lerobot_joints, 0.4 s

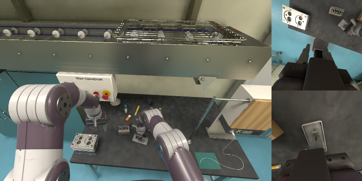R joints -13 79 17 59 0 25 129, 502 -89 20, -1 0 -100, -90 43 1, 4. L joints -5 16 19 107 0 38 4, 419 159 345, 0 0 -100, 0 -100 0, 46. Torso joints 774. Base. Camera 27 -7 959, 75 -7 -66, -9 -100 0
{"right_j1.pos": -12.8, "right_j2.pos": 78.9, "right_j3.pos": 17.4, "right_j4.pos": 59.1, "right_j5.pos": -0.3, "right_j6.pos": 25.1, "right_j7.pos": 128.6, "right_grip.pos": 4, "left_j1.pos": -4.7, "left_j2.pos": 15.9, "left_j3.pos": 18.8, "left_j4.pos": 107.2, "left_j5.pos": 0.3, "left_j6.pos": 37.7, "left_j7.pos": 4.4, "left_grip.pos": 49, "t1.pos": 774.3, "forward.pos": 0.0, "left.pos": 0.0, "turn_left.pos": 0.0}

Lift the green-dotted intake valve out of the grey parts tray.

{"right_j1.pos": -12.8, "right_j2.pos": 69.1, "right_j3.pos": 20.3, "right_j4.pos": 67.1, "right_j5.pos": -0.4, "right_j6.pos": 22.4, "right_j7.pos": 126.4, "right_grip.pos": 0, "left_j1.pos": -4.7, "left_j2.pos": 15.7, "left_j3.pos": 18.8, "left_j4.pos": 107.4, "left_j5.pos": 0.3, "left_j6.pos": 37.6, "left_j7.pos": 4.4, "left_grip.pos": 49, "t1.pos": 774.4, "forward.pos": 0.2, "left.pos": 0.2, "turn_left.pos": 0.0}
